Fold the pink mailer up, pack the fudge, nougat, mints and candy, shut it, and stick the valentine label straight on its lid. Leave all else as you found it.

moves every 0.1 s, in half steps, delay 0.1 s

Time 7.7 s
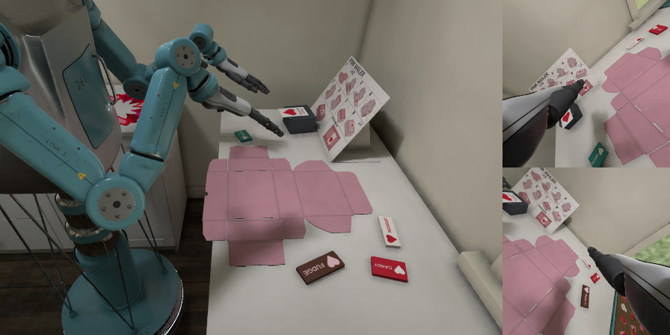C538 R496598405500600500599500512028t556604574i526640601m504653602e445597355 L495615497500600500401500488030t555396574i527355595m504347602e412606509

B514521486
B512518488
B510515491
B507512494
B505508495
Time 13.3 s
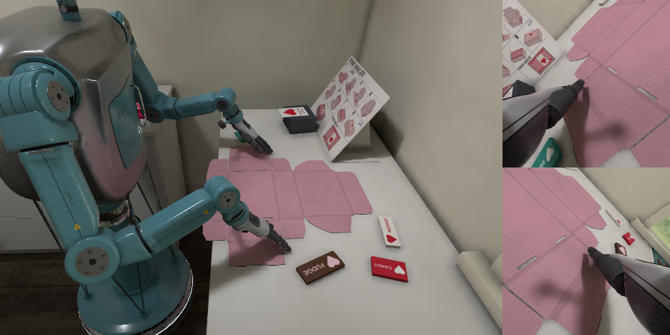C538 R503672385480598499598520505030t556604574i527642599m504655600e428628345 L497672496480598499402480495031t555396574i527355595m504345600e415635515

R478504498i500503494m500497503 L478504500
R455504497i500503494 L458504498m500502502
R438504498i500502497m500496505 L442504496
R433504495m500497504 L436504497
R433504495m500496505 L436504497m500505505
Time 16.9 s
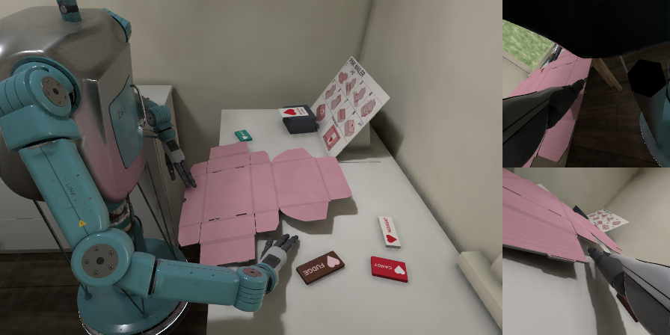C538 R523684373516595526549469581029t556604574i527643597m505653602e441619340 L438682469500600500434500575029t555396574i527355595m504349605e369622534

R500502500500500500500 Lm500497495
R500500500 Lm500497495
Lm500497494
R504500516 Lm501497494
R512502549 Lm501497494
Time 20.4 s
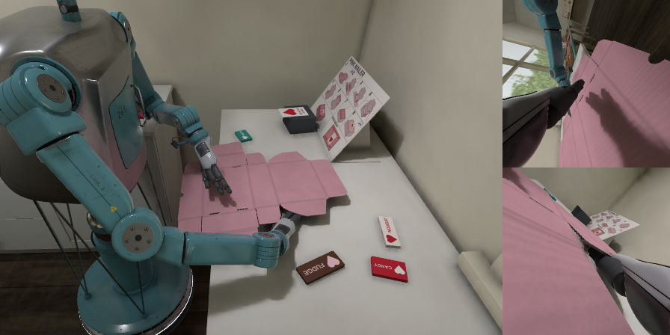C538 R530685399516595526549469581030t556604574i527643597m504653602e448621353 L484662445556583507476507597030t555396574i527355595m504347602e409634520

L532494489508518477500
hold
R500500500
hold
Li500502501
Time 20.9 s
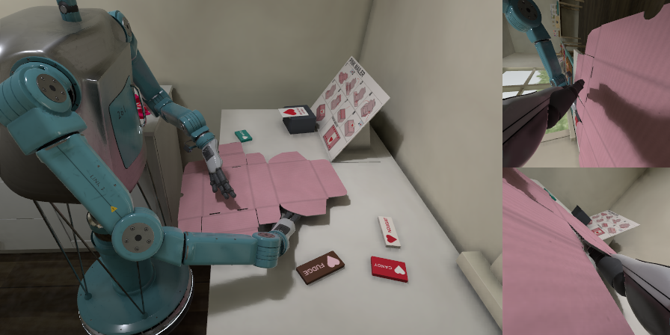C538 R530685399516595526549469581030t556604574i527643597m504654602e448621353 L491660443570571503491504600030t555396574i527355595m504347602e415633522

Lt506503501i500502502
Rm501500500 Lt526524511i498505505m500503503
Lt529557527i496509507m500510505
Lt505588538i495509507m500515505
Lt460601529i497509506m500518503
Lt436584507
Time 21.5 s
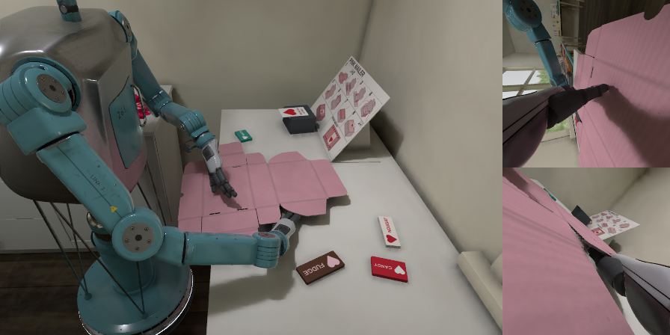C538 R530685399516595526549469581030t556604574i527643597m505654602e448621353 L491660443570571503491504600088t579466609i522366604m504361608e415633522

Lt446551493
Lt471524489
Rm499500500
hold
L500502500t499499499i500503502m500502502
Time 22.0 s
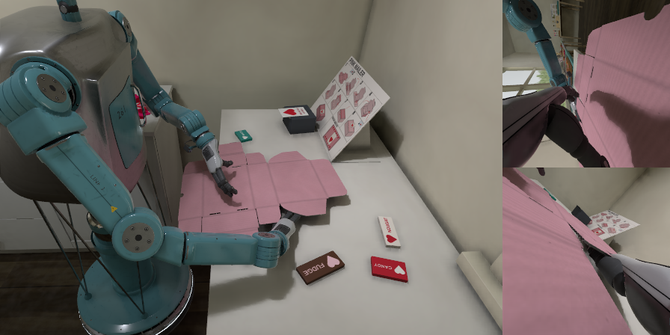C538 R530685399516595526549469581030t556604574i527643597m504654602e448621353 L491660443570571503491504600096t516536608i522370607m504370608e415633522

L500514500t500493506i500508507m500508507
L500530500t500488509i500512510m500513510
L499538498t500489508i500512509m500513509
L499538498t500492505i500507504m500506504
L500532500t500495503i500505503m500504503
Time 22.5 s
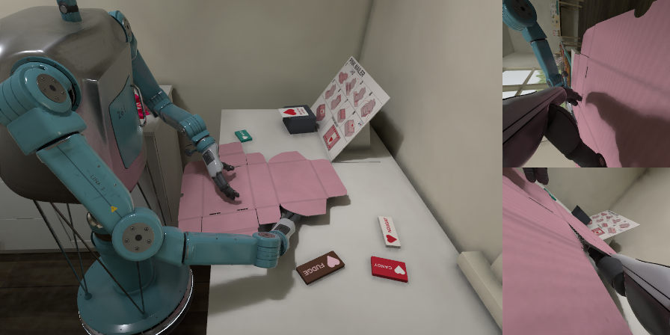C538 R530685399516595526549469581030t556604574i527643597m504654602e448621353 L491666442570571503491504600096t515524616i521383618m504383619e413633521

L500528500i500501501m499500500
L500518500t500501500i500506503m500504501
Lt501485505i500517506m500510503
Rm501499501 Lt503467508i500527507m500515503
Li500523505m500511502
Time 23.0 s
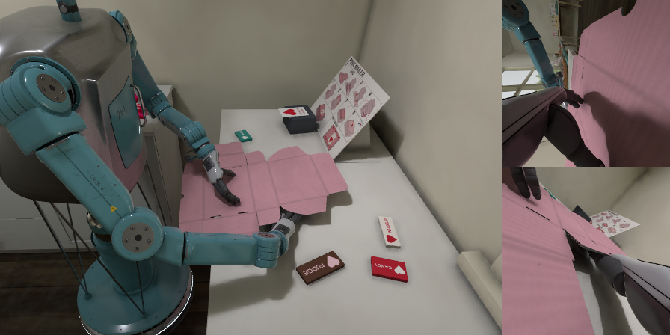C538 R530685399516595526549469581030t556604574i526643597m504654601e448621353 L491670442571571503491505600096t512517619i520392622m504391622e413634521

Lt503482504i501511502m500503501
Lt503495501i501498500m500496500
Lt504505499i502493499m500494499
L501512502t504510498i502490498m500494499
Ri501501499 L501516502t504514498i502489498m500495499
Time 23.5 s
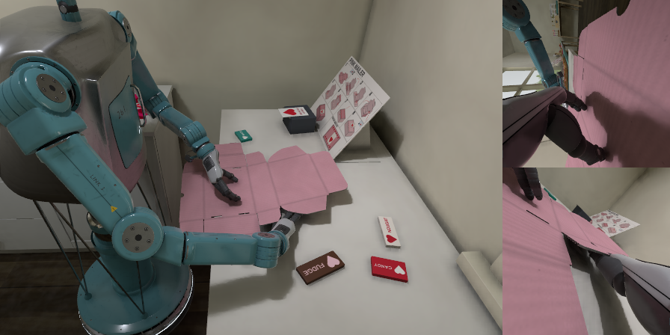C538 R530685399516595526549469581029t556604574i527643597m504654601e448621353 L491670442571571503491505600084t511497624i519401624m504394623e413634520

L500516504t504515497i501491497m500496499
Rm500499502 L498516505t505512497i502494498m500497499
Ri500501499 L497514503t506509498i502495498m500497499
Ri500502498 Lt506507499
Rm500500499 Lt506506499i502497499
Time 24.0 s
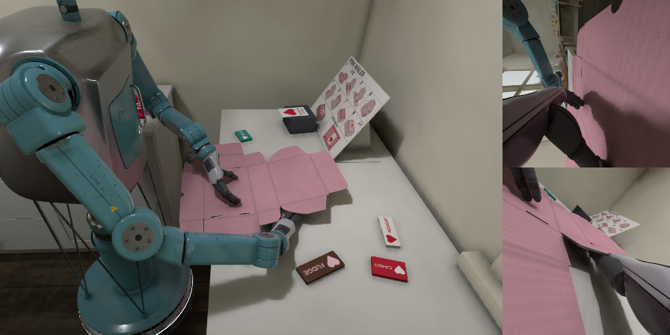C538 R530685399516595526549469581030t556604575i527643597m504654602e448621353 L492671442571570503491505600096t509512621i519390621m504388621e412634520

Rt500501499m500499500 Lt506505499m500499500
Ri500502497m500499500 Lt506504499i502498499
R500496506501498502500m500499502 L499510503t506504499i503498499
R501488528504494509500t501500500i500499500m500498503 L499514503
R500480552506488519500m500499502 L499516503
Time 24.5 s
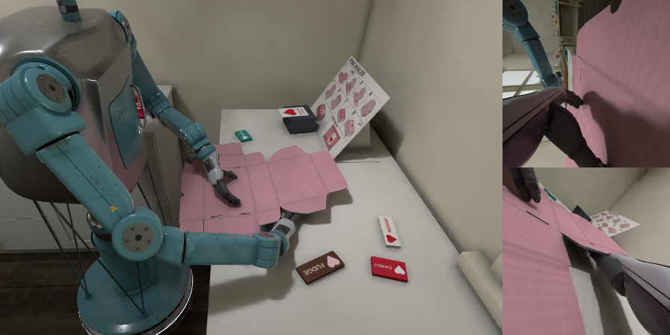C538 R530684400515595527549470582030t555604574i526644596m504654602e450620354 L492671442571570503491505600096t509517619i519388620m504387621e413634520

R498476562507484521500i501500500m500500499 L497518503501500502500t506499501i503500501
R494476559507482521500t502500499i501500501 L496518502t506495502i504501501m500501500
R484472546504478520500 L496518500i504502501
R476468532501472517500i501500500 L497518499
R474468520498466510500t505500497i501501499 Lt507496502i505499500
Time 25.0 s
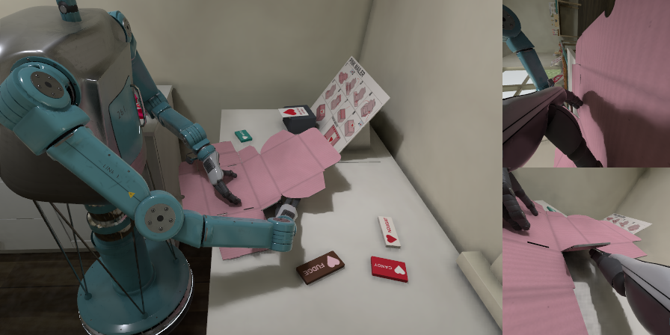C538 R528679411493595531542474587028t549605576i526643598m504653602e460615362 L492672443571570503491505599096t508520618i516390620m504387621e412634520

R474472515494462500500t506500497 L497518499t507495503i505499501
R472476512492460490500t506499498 Lt506494503i505500501m500501500
R470480511491464484500e496498476
R460486508493472479500i505502497 L497518499t507496502i505499500m501500500
R447494507494480476500t503499499 Lt507498501i505498499
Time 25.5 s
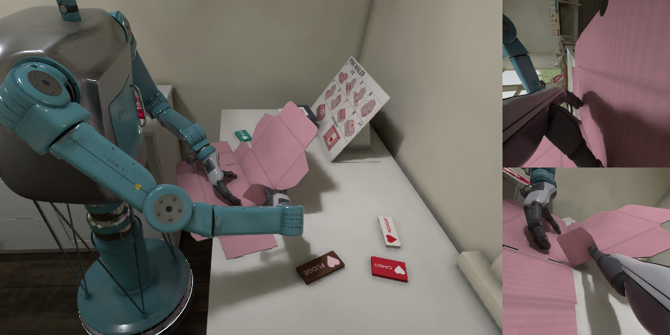C538 R521673413489597523515478597029t556604573i523643598m504653602e460613358 L492672442571570503491505599096t508519619i516391621m503388621e412634520

R440504506495486478500t503499500i506502497 L498518501i505497499m501499500
R435516510498488484500 Lt507499501m499499500
R432530509t501499501 Li505496499
R430540510t501499501i516501498m502500500 Li505496500
R440536512t499499501i520501499m503500500 L519516505
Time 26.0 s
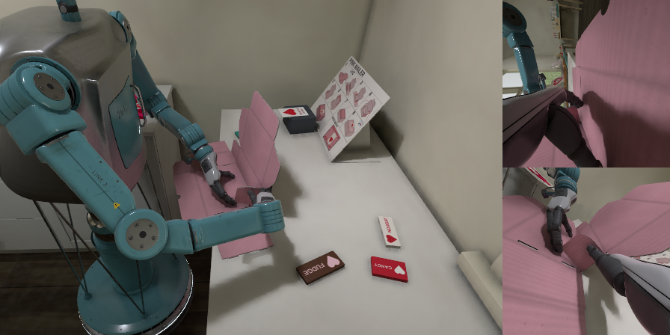C538 R512673411499597524512476596031t559603573i511644594m499654600e449618348 L489672442571571500494506600096t508520618i517392621m508388621e411633522

R457528516t498500501i524500501m503500501
R491506519t496501500i526501500m506500501 L526514504
R518490518488480488500t498501501i527498504 L525514503
R540488512489486489500i526499501m503498502 Lt506499501
R553498502492494497500i521497503m502498503 Li503497499m496500500
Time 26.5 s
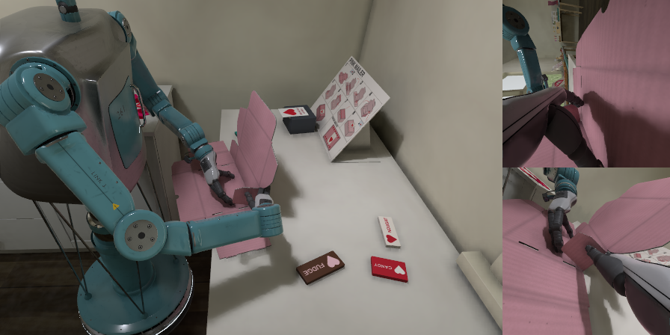C538 R514673412496597524511476597034t563600575i523644595m503655599e454616352 L490672442571570500495505600096t509520618i518390621m508386621e412633522

R554510484496504506500t492504500i517497501
R549514467498512512500t491504499i512497500
R533516443498518510500i506499500 L503516503t506499501
R524512423497522503500t497501500i501500500 L503518503
R518510404500526500500t501499500i495502500
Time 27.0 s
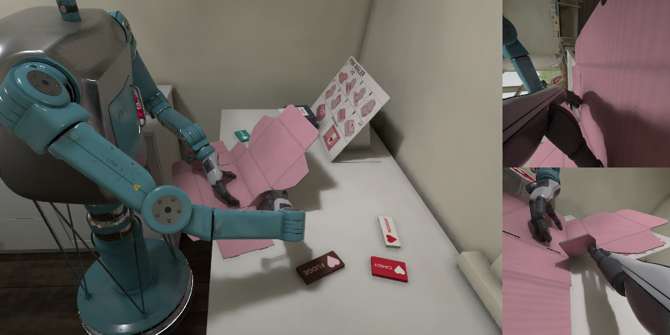C538 R524675406490597523520479596027t554605574i544640597m505654602e462611360 L491672442571570503492505600096t509520618i518386619m504386621e412634520

R518508399499526498500i488502500 L502520504
R514502410497518497500i488502500
R510494426494506496500i492501500
R508480440488490492500i493501500
R503468451483476490500
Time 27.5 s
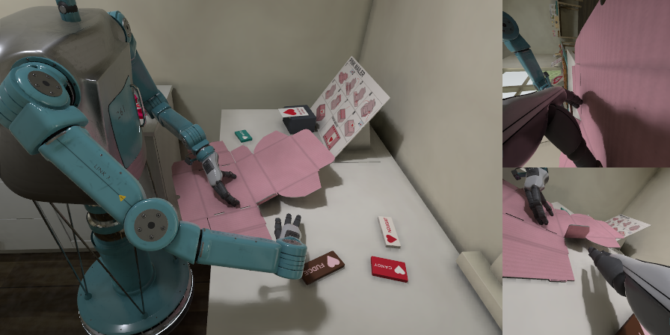C538 R528675382496598522535481592030t555604574i531643597m505653602e459609348 L491672442571570503492505600096t508521618i518386619m504386621e412634520

R501460456480470489500 L502520506
R502464462483472490500
R502478478489482494500e506478482
hold
hold
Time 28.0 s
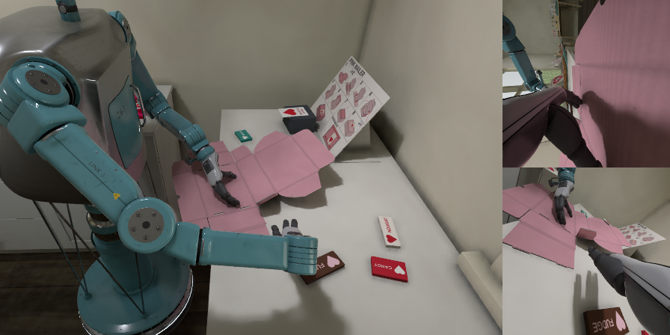C538 R528667372502600508514492599030t555604574i527644597m505653602e460604343 L491672442571570503492505600096t508521618i517386619m504386621e412634520

hold
hold
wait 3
R504504500
hold
R502502499
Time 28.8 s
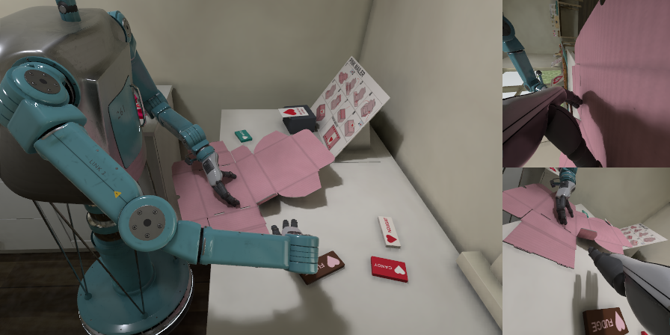C538 R529667372501600508514492599030t555604574i527644597m505653602e460604343 L491673442571570503492505600096t507521618i517386619m504386621e412634520

hold
hold
Rt505498501i500499500
Rt525477511i498496504m500497502
Rt528444527i496491507m500491505
Rt505412538i495489508m500486505
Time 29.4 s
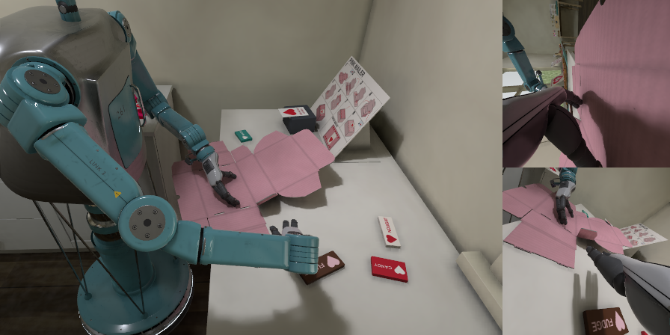C538 R529667372501600508514492599039t571592580i526641599m505651604e460604343 L491673442571570503492505600096t507521618i517386619m504386621e412634520

Rt461399529i496491506m500482503
Rt434413506i498495503
Rt449449493
Rt473476489
hold
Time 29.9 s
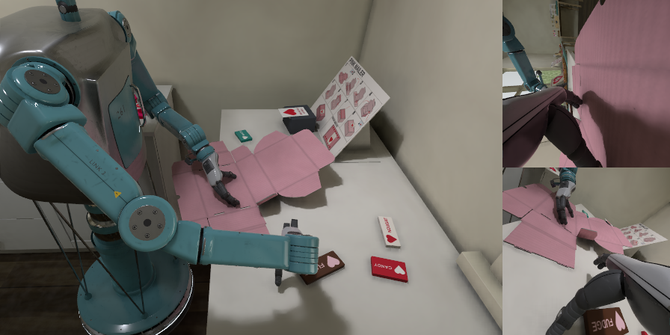C538 R528667372501600508514492599096t522469611i521630607m505631609e460604343 L491673442571570503492505600096t507521618i517386619m504386621e412634520

Rt496497496
Rt497499498
Rt510507505i501502499
Rt543533510i502505497m500505500
Rt563567499i504510493m500511500
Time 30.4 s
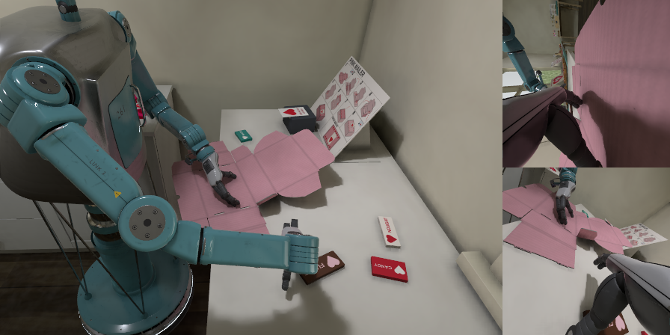C538 R529667372501600508514492599096t523468610i521631607m505631608e460604343 L491673442571570503492505600096t507521618i517386619m504386621e412634520

Rt552595477i505510492m500520494
Rt509601461i503506495m500516493
Rt480575467i502504496m500508495
Rt471541481m500502499
Rt482515495
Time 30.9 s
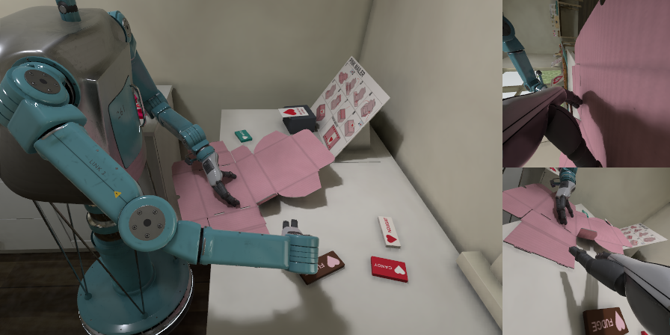C538 R528667372501600508514492599038t571595576i527643598m505653602e460604343 L491673442571570503492505600096t507521618i517386619m504386621e412634520

R503500501t492504500
R492480512490498502500t497501501
R476454525476496504500t497501500
R464438533467496503500
R458428544460494504500
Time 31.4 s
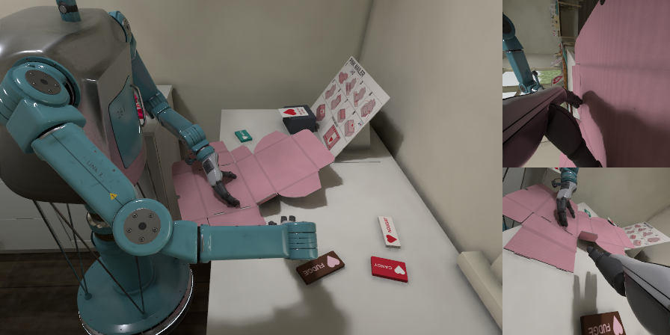C538 R525661375500600497512503599030t556603575i527643597m505653602e457602337 L491673442571570503491505600096t507521618i517386619m504386621e412634520

R452416557453492507500
R449420580449494508500
R449436595451498507500
R458464591458500504500 L504522505
R470490573469500504500
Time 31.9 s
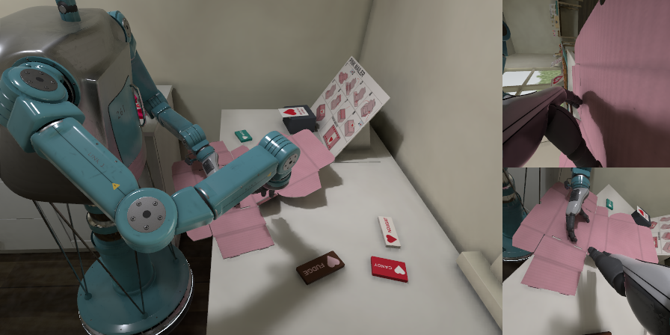C538 R512642392497590456507544590030t555604575i527643597m505653602e466596344 L491673442571570503491505600096t507521618i517386619m504386621e412634520

R483520542482500503500
R493544514
R504550488501500502500
R514546472509500501500
R527550461517500499500
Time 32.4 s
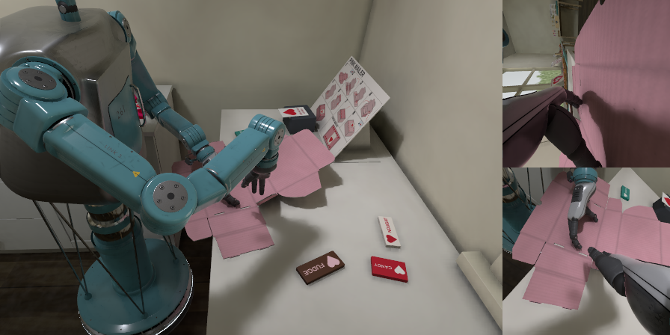C538 R509649397495585447507553584030t555604575i527643597m505653602e466599349 L491673442571570503491505600096t507521618i517386619m504386621e412634520

R532560456523500499500
R530566463525500498500
R527564476524500496500
R518544486516500498500
hold
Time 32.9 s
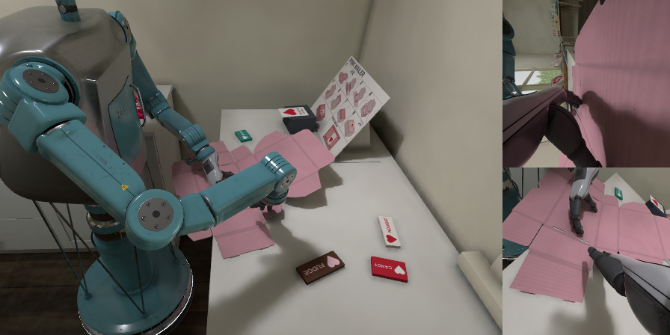C538 R516664389497593465507536593030t555604575i527643597m505654601e461604344 L491673442571570503491505600096t507521618i517386619m504386621e412634520

R501494493504500498500m499499501 L502520506
R501476487504502498500m498499501
R501472476506506500500
R504480468508508499500m500500499
R509492453511510500500m501500500
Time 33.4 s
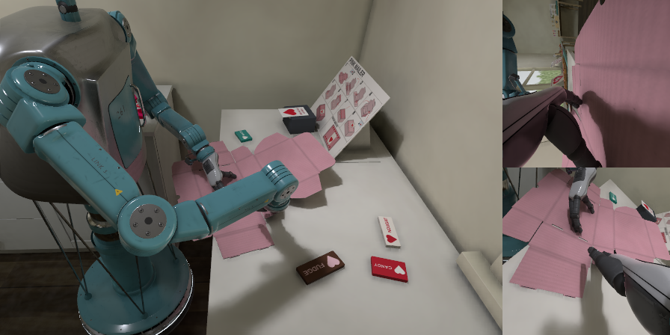C538 R516660386497595470510530595029t555604575i527643597m504653602e458603339 L491673442571570503491505600096t507521618i517386619m504386621e412634520

R515496437511514500500
R511500450506512500500
R506502478
hold
hold
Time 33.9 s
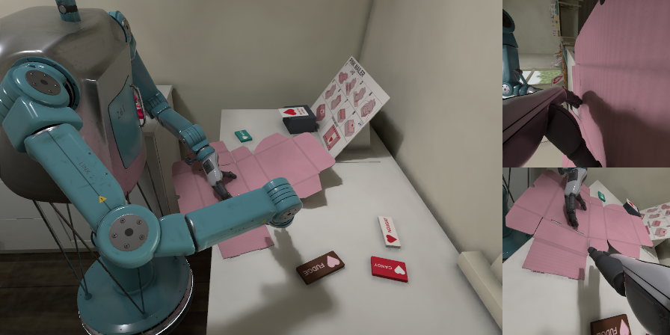C538 R518659376496597476518525595029t555604575i527643597m505653602e455602334 L491673442571570503491505600096t507521618i517386619m504386621e412634520

R500506500500500504500 L500498506
R499508498499502509500 L496480512502498506500
R499510498498502510500 L483474531498496512500
R497508497498502510500 L466478549496492517500
R495510498497502508500 L451488570495488524500t501501499i500500499
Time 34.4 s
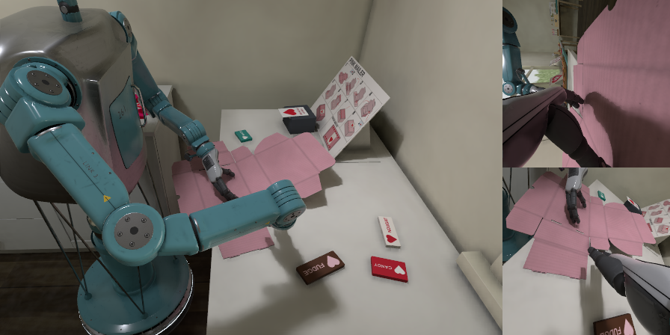C538 R517661376490596475517527595029t555604575i527643597m505653602e457602336 L489669446567574504489504599096t515519619i521387620m504386621e410632526

R497510497497504508500 L444492580494486526500
R497508499 L461496557495490519500
R500504500499500503500 Li500499500
hold
hold
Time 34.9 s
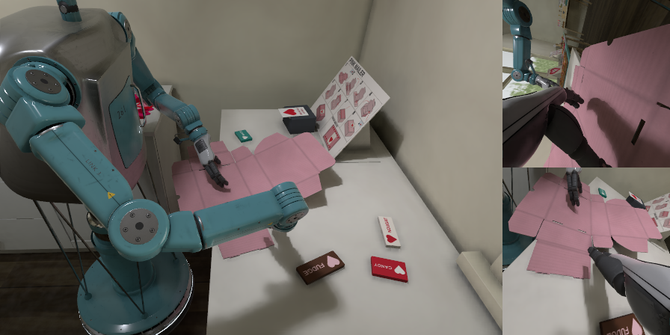C538 R516663375485595473517529594029t555604575i527643597m505653602e458602338 L479668459555583506481506598096t515520618i521386619m504386621e405628535

hold
R497508499500502504500 L484494524499496507500
R497514497497502508500 L468488548496492517500
R495514498 L458488561496490521500
R497510499499500503500 L458488561495490519500
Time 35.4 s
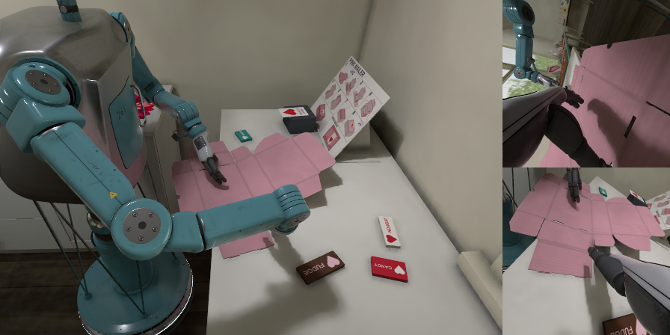C538 R516664375482594472517531594029t555604575i527643597m505653602e459602339 L475666465549587506477506597096t516520618i521386619m504386621e402624542

R497508499 L459488558497490519500
R500506500 L458488561496490521500
R500506500 L452490572496488526500
R497506499 L444492584495486528500
R497508499 L439492588493486531500
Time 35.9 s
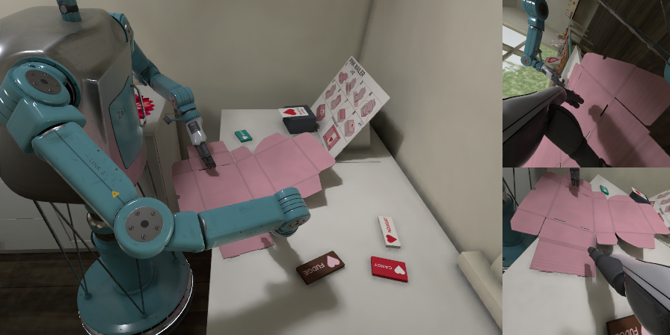C538 R516666375481594472517531594029t555604575i527643597m505653602e459603340 L462664482530595507466504594096t516520618i521386619m504386621e395607559

R497508499 L433494584493486531500
R500508500 L423504569494486526500
R499506498 L411514552494486522500
R497506499 L405520533492488518500
R496506500 L409524521494490516500
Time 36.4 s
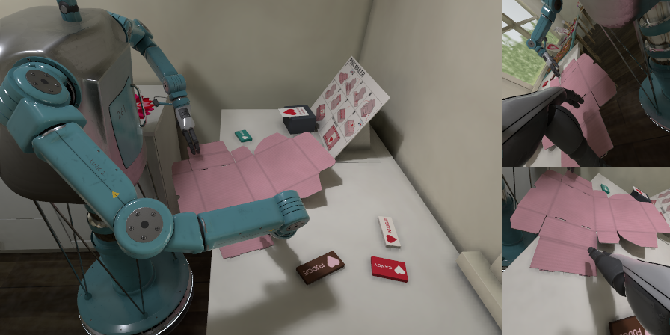C538 R515668374481594472517531594030t555604575i527643597m505653602e458604340 L442664500507600503454500589096t516520618i521386619m504386621e392578571

R490504496 L436528507496494510500
R479502491498502501500 L467532503
R474502485498506501500 L494542500
R474502479500510500500 L507548497
R474502474500512500500 L520534490
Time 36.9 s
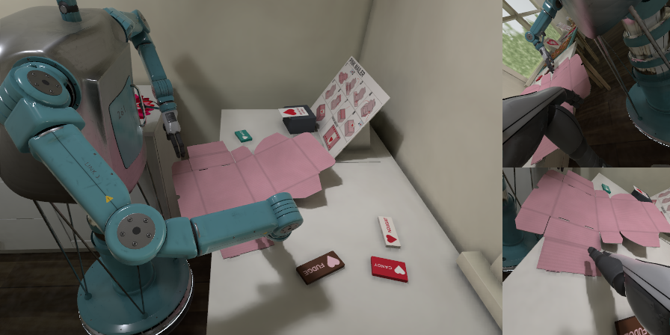C538 R511668372481594473520531593030t555604575i527643597m504655600e453604335 L431673502501600500451500587096t516520618i521386619m504386621e389582570

R474502474498514501500m500498502 L528512488
R473502477499514503500 L533500495500506500500
R471502477501514502500m500498503 L534500503500510500500m500499500
R471502477500512500500m500498503 L534500509500512500500
R472502479498512501500 L534500509500514500500
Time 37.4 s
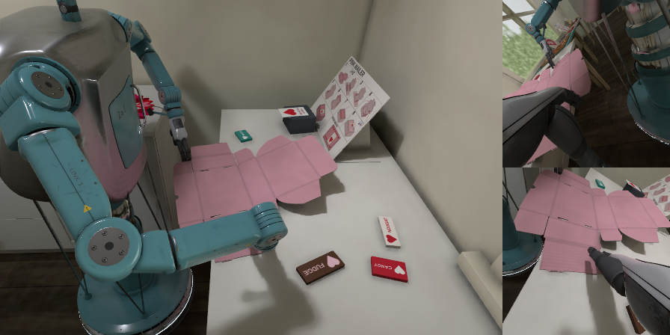C538 R504668366477594476531530590030t555604575i527643597m504655600e445603326 L438676501500600500455500589096t516520618i521386620m504386621e393587569

R473502481498514501500 L536500509500514500500m500498500
R473502481499514503500m501497503 L535500507500514500500
R470502480499512503500 L535500507500512500500
R471502482499512503500 L537500506500512500500m499499499
R481502491 L539500505500514500500
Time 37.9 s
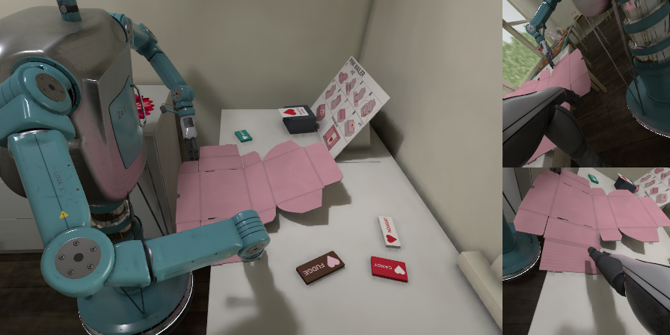C538 R496668362475594479542530586030t555604575i527643597m504654601e438601320 L447676503501600500466500594096t515520618i521386620m505385621e398591568

Rm500497503 L538500503500514500500
R500502500498500501500 L538500503500514500500
L536500502500512500500
R499502498m500497504 L522500502
L509500501
